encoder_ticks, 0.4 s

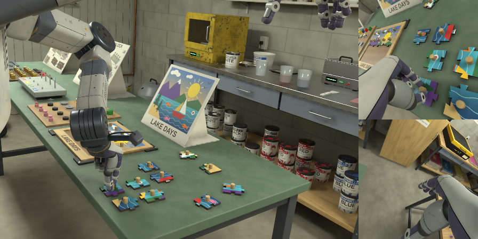R joints 110 17 -82 83 -106 91 -116, 607 -14 469, 0 0 -100, 100 0 0, 96, tips 15 -12 123, 21 106 124, 4 106 125, -13 107 122, -28 104 102. L joints 68 50 -122 132 -148 102 -17, 322 271 22, 0 0 -100, -42 -91 0, 3, tips 15 -33 125, 16 -59 126, 6 -44 74, -10 -40 66, -21 -40 60. Torso joints 791. Camera 247 -568 478, 27 91 -31, 96 -26 7
3302,2247,1120,2993,840,3086,731,96,15,-12,123,21,106,124,4,106,125,-13,107,122,-28,104,102,2820,2612,662,3545,367,3213,1849,3,15,-33,125,16,-59,126,6,-44,74,-10,-40,66,-21,-40,60,791

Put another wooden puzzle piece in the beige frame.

3303,2247,1120,2995,840,3087,732,96,15,-12,123,21,106,124,4,106,125,-13,107,122,-28,104,102,2839,2632,672,3573,386,3227,1843,0,16,-43,122,17,-48,123,6,-44,72,-10,-40,64,-21,-40,58,791
